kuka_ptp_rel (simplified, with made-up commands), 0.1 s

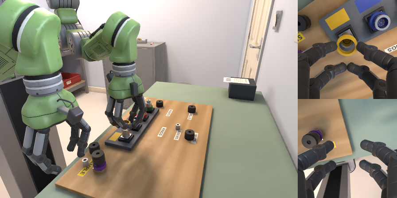R joints 12 -34 96 49 122 145 -146, 444 -273 108, 0 0 -100, -24 -97 0, 40, tips 18 -28 147, 18 28 147, -18 28 147, -18 -28 146. L joints -34 11 61 36 52 -137 -35, 500 -83 90, 0 0 -100, 51 86 0, 27, tips 18 20 146, 18 -23 146, -18 -8 142, -18 7 143. Torso joints 732. Base. Camera 729 -501 374, -33 85 -40, 94 35 -2

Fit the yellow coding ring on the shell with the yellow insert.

R: GRIP(39.6)
L: PTP_REL {A1 0.01, A2 0.05, A3 -0.57, A4 0.17, A5 -0.45, A6 0.63, A7 -0.46}
L: GRIP(12.3)
